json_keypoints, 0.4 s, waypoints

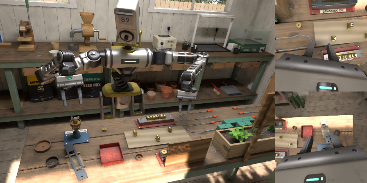R 466 -354 1114, 56 9 -82, 19 -98 2, 56. L 403 272 954, 40 -14 -90, -33 -94 0, 40. Base. Camera 1263 -335 1616, -83 29 -48, 28 96 9
{"right": {"points": [399.2, -364.4, 1213.2, 458.9, -316.2, 1113.4, 473.6, -390.9, 1115.2]}, "left": {"points": [354.4, 289.0, 1062.9, 392.9, 243.7, 954.4, 412.6, 300.6, 954.4]}, "base": [0.0, 0.0, 0.000]}

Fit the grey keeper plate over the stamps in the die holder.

{"right": {"points": [474.5, -362.7, 1149.5, 498.7, -318.3, 1034.2, 516.2, -392.4, 1034.5]}, "left": {"points": [409.5, 292.4, 1069.2, 451.7, 273.2, 954.5, 434.2, 330.7, 954.2]}, "base": [0.3, -0.1, 0.000]}
